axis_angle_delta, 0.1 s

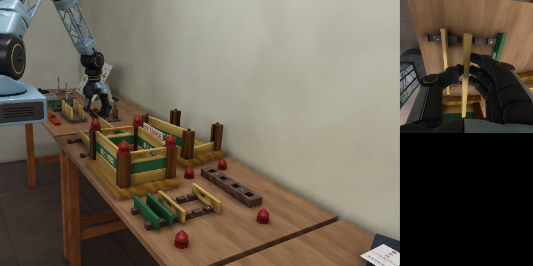R 542 442 145, 9 1 -100, 100 -1 9, 7, tips 0 -16 175, 30 14 178, 0 14 178, -30 14 178. Base. Camera -96 -1284 648, 57 77 -30, 82 -57 7

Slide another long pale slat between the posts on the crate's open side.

position: 3.3 -1.6 4.2; rotation: -0.33 -0.08 0.94 1.7; gripper: 0.0; thumb: 0.0 2.3 -1.1; index: 0.0 -1.2 -0.5; middle: 0.0 -1.3 -0.5; ring: 0.0 -1.2 -0.5
base: 0.0 0.0 0.0
